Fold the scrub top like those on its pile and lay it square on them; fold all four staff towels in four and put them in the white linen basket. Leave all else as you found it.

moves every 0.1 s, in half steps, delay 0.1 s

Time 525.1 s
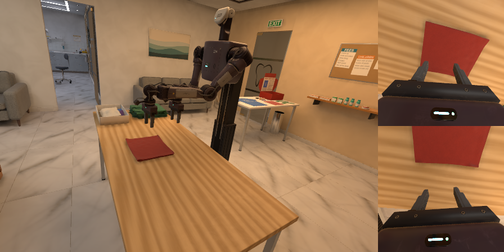C522 R487610543500600500435500576062e516569628 L449609511500600500435500576062e537552534

hold
hold
hold
B503502496
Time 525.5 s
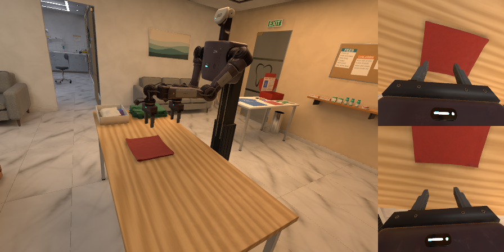C522 R487609544500600500435500576062e516569628 L449609511500600500435500576062e537553534

B512508484
B523515469
B532520459
B536522455
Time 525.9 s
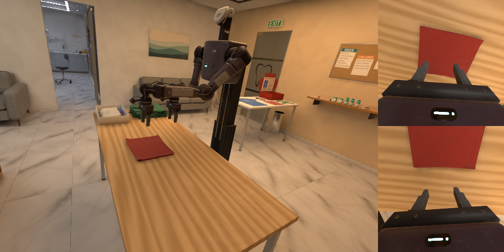C522 R478609542500600500442500581062e513569623 L438609513500600499442500581062e526552527

B533521459
B523515470
B511507486
hold
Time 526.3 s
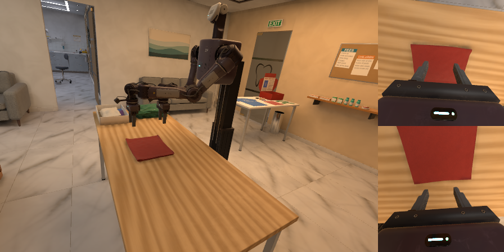C522 R465610537501600501450500586062e510569617 L422610512500600500449500586062e514553521

hold
hold
hold
hold
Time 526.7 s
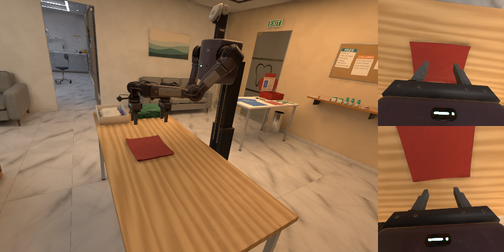C522 R468609540500600500449500586062e510569618 L425609515500600499449500586062e515553521

hold
hold
hold
hold
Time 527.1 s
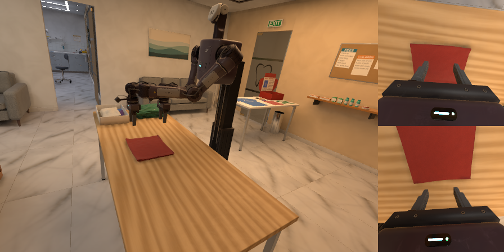C522 R466609538500600500449500586062e510569617 L424609513500600500449500586062e514552521

hold
R500506500 L500504500
R500518498e497516494 L500518500e494512499
R500530500e498534496 L502532500e496530498
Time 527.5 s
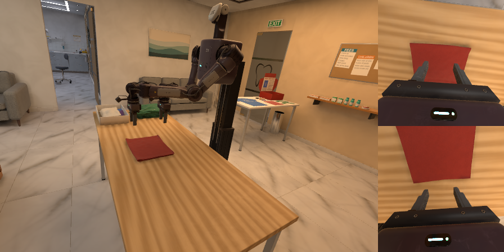C522 R467610539500600500449500586062e510569617 L424610513500600500449500586062e514552521

R502542502e500542496 L504542502e496538498
R502548502e502540496 L502546502e494536497
R502548502e502540496 L502546502e494536497
R502540502e498540496 L502540500e494536499
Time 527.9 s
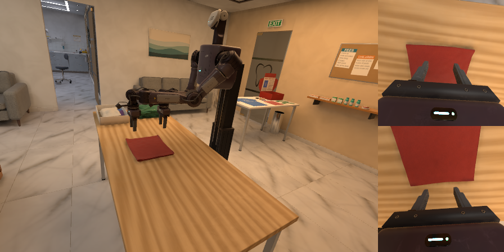C522 R467622538500600500449500586062e510579617 L424621513500600500449500586062e514563520

R502536502e498540496 L502536500e494536499
R502538502e498540496 L502540502e496536498
R502538502e500540496 L502538502e496536498
R500540502e500540496 L502538502e496536498
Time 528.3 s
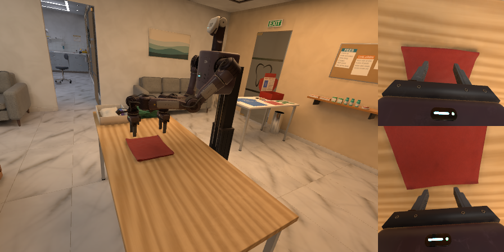C522 R467629539500600500449500586062e510586617 L424629513500600500449500586062e514570520

R502540502e498540496 L502538502e496536498
R502536500e498540496 L502536502e496536498
R500528500e495540494 L502528502e496536498
R502516502e495528494 L502514502e496526500
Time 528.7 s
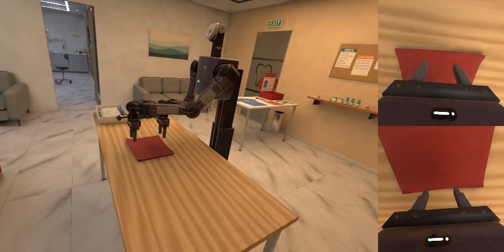C522 R467639538500600500449500586062e510597617 L424639513500600500449500586062e514581521

R502504502 Le496508498
L504498502
hold
hold
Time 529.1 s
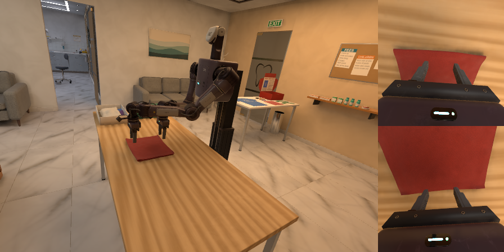C522 R467639539500600500449500586062e509599617 L424639513500600500449500586062e514583521

hold
R502516502 L502516502
R504532504 L504532502
R504538504 L504538502
R502536504 L504536502
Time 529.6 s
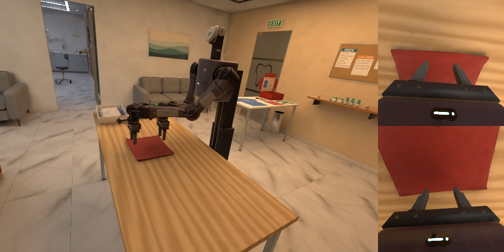C522 R467643539500600500449500586062e510599617 L424643514500600500449500586062e514583520

R504536502 L504536502
R504538504500498500500 L504538502500498500500
R504536504 L504536502
R502534504 L504532502
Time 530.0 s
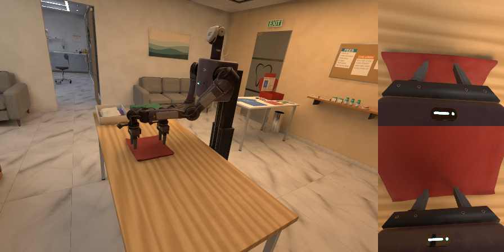C522 R467651539500600501449500586062e512599617 L425651514500600500449500586062e514582520

R502520502 L502520500
hold
hold
R502506502500500500500
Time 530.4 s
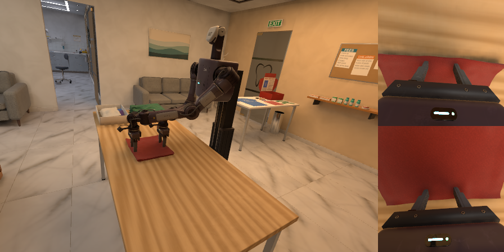C522 R468655539500600500449500586062e513599617 L425655514500600500449500586062e513581519

hold
R502506502500500500491 L504504502500500500490
L504504502500500500490
L502506502500500500490
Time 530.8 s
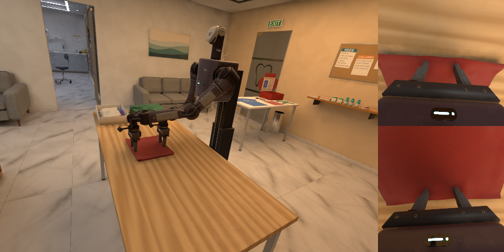C522 R468655539500600500448500586061e513599617 L425655514500600500449500586062e513581519

hold
hold
hold
R500506502500500500493 L504504500500500500494
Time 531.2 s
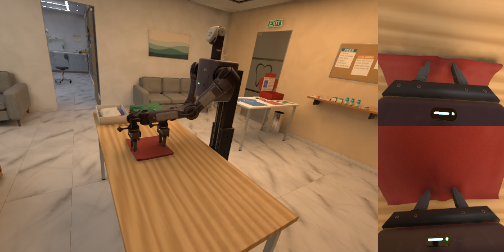C522 R468655539500600500448500586053e513599617 L424655514500600500449500586052e512581519

hold
hold
hold
hold
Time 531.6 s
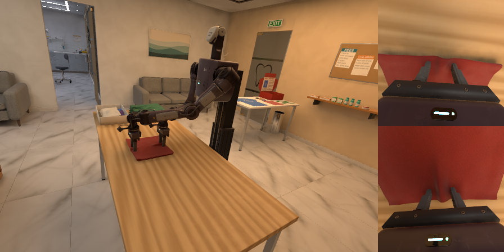C522 R468655539500600500448500586046e513599617 L424655514500600500449500586046e513581519

hold
R502506504500500500492 L504506502500500500491
hold
R500506504502500500492
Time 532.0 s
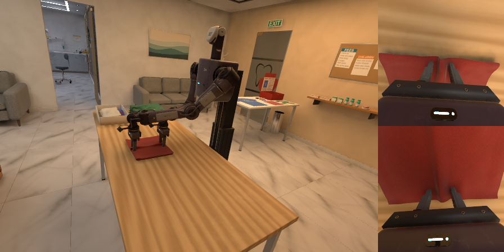C522 R468655539500600499448500586046e513599618 L424655514499600500449500586037e513581519

hold
hold
hold
R502506502500502500491 L506506501500500498493
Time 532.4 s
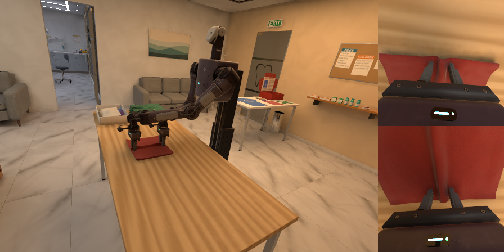C522 R468655539500600500448500586039e513599617 L424655514499600500449500586037e513581519

hold
L506506501500500500493
hold
hold
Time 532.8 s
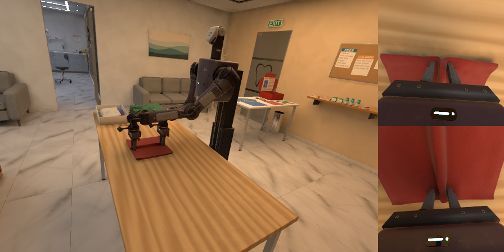C522 R468655539500600500449500586030e513599617 L424655514499600500449500586031e513582519

hold
R502506504500500500493 L506506499500500498491
hold
L504506502
hold
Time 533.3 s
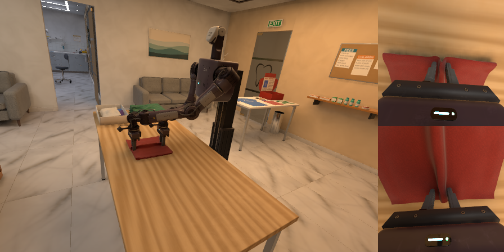C522 R468655539499600499449500586030e513599618 L425655514500600500449500586023e513581519

hold
hold
R500506504502500498490 L504506502500500500492
R500506504502500498490
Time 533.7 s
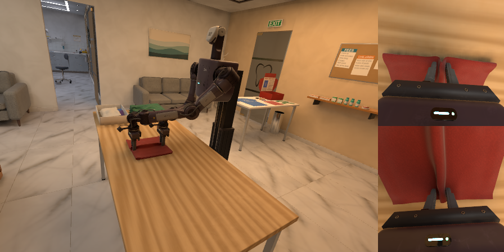C522 R468655539499600499449500586024e513599618 L425655514500600500449500586022e513581519

hold
hold
hold
hold
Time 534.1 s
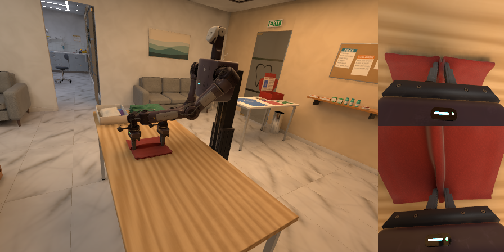C522 R468655539500600500449501586016e513599617 L425655514499600500449500586016e513581519

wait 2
R500500500500500500500 L500500500
hold
L502500502
hold
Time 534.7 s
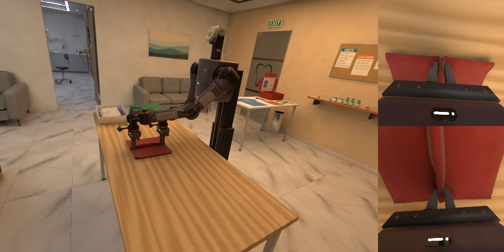C522 R467655539501600499448501586015e513599617 L424655514500600500449500586015e512581519

hold
R502504502500500500485 L502504502500500500485
R502506502 L502506502
R502506502 L502506502
hold
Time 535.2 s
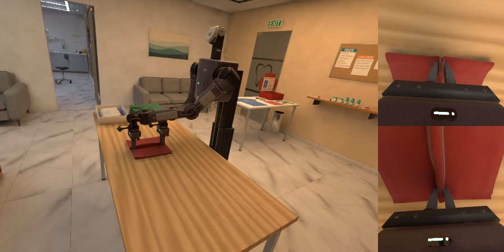C522 R467655539500600499448501586015e513599617 L424655514500600500449500586014e512581519

L504506500
hold
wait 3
R502504504 L504502500
R502494504e498486498 L504492500e498486498
